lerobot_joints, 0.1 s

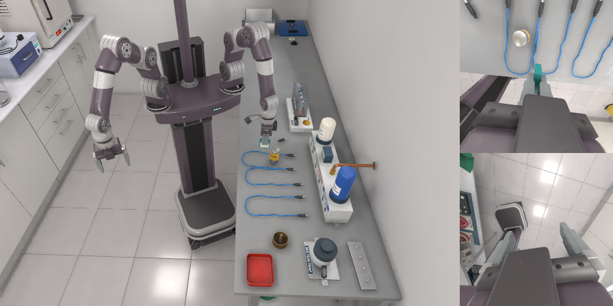R joints 44 12 29 101 0 38 -44, 318 -438 279, 0 0 -100, 0 -100 0, 94. L joints 9 13 37 112 1 18 52, 356 232 207, 0 0 -100, 88 -47 0, 13. Torso joints 881. Base. Camera 1282 -315 1197, -66 26 -71, 38 93 -1
{"right_j1.pos": 44.0, "right_j2.pos": 12.5, "right_j3.pos": 28.6, "right_j4.pos": 101.2, "right_j5.pos": 0.0, "right_j6.pos": 37.8, "right_j7.pos": -44.0, "right_grip.pos": 100, "left_j1.pos": 8.7, "left_j2.pos": 12.6, "left_j3.pos": 37.0, "left_j4.pos": 111.7, "left_j5.pos": 0.7, "left_j6.pos": 18.4, "left_j7.pos": 52.4, "left_grip.pos": 13, "t1.pos": 881.4, "forward.pos": 0.0, "left.pos": 0.0, "turn_left.pos": 0.0}

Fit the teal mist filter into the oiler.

{"right_j1.pos": 43.9, "right_j2.pos": 12.5, "right_j3.pos": 28.6, "right_j4.pos": 101.2, "right_j5.pos": 0.0, "right_j6.pos": 37.8, "right_j7.pos": -43.9, "right_grip.pos": 100, "left_j1.pos": 20.1, "left_j2.pos": 8.3, "left_j3.pos": 36.4, "left_j4.pos": 115.6, "left_j5.pos": 0.0, "left_j6.pos": 20.0, "left_j7.pos": 57.2, "left_grip.pos": 0, "t1.pos": 881.3, "forward.pos": 0.0, "left.pos": -0.1, "turn_left.pos": 0.0}
